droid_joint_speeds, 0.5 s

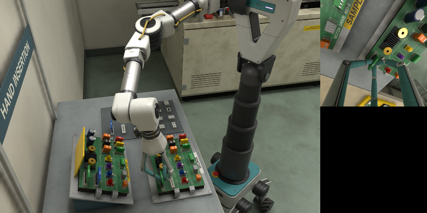R joints 79 10 -102 50 -79 70 66, 612 62 60, -8 16 -98, -88 45 15, 1, tips 0 -7 198, 2 6 194, -5 5 195. Torso joints 486. Base. Camera 1062 547 892, -53 -58 -61, -74 68 -1

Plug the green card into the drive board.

[-0.01, -0.02, 0.00, -0.04, 0.00, 0.01, -0.01, 0.89, 0.000, 0.000, 0.000, 0.000, 0.000, 0.000, 0.000, 0.000, 0.000, 0.000, 0.001, 0.000, 0.000]
